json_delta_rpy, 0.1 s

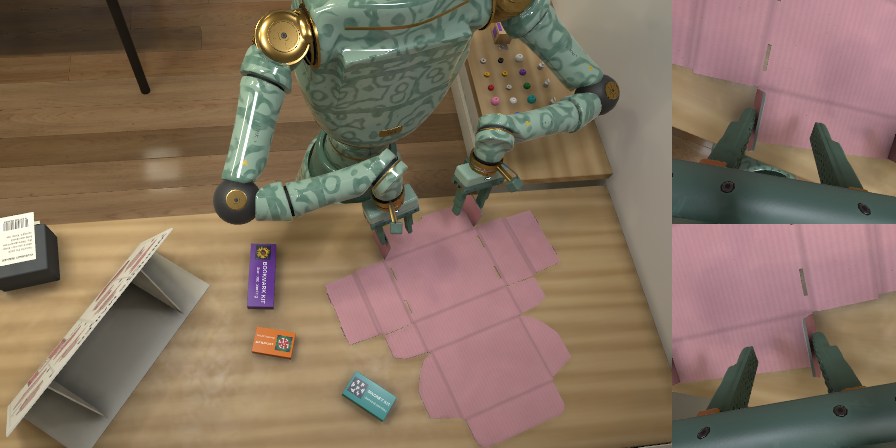R 391 -80 79, 27 17 -95, 5 -99 -16, 55. L 380 109 80, 29 -14 -95, 6 -98 17, 55. Base. Camera 815 -451 1243, -38 20 -91, 33 94 7

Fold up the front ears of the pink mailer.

{"right": {"position": {"x": -0.3, "y": 5.8, "z": -4.9}, "rotation": {"roll": 3.0, "pitch": 0.7, "yaw": -0.1}}, "left": {"position": {"x": 0.3, "y": -6.2, "z": -5.2}, "rotation": {"roll": -3.0, "pitch": -0.2, "yaw": 0.0}}}
